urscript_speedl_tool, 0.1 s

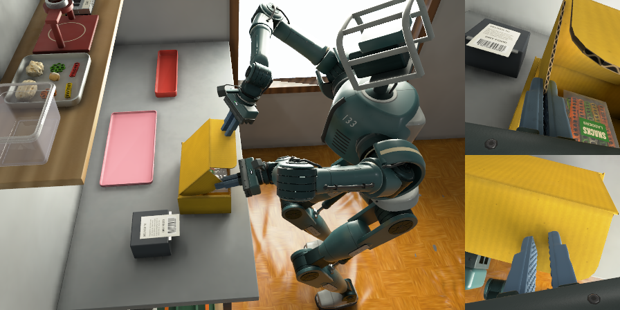R -15 893 907, -43 89 -14, -47 -9 88, 15. L -40 987 768, -97 23 -11, -12 -6 99, 2. Base. Camera 1117, 0 74 67, 100 0 0

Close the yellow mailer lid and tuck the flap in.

speedl(in_tool([-0.031, -0.013, 0.043, -0.02, -0.11, -0.23]), a=5) # right
rq_move(221) # right
speedl(in_tool([0.000, 0.000, 0.000, 0.00, 0.00, 0.00]), a=5) # left
rq_move(254) # left
set_base([0.000, 0.000, 0.00])
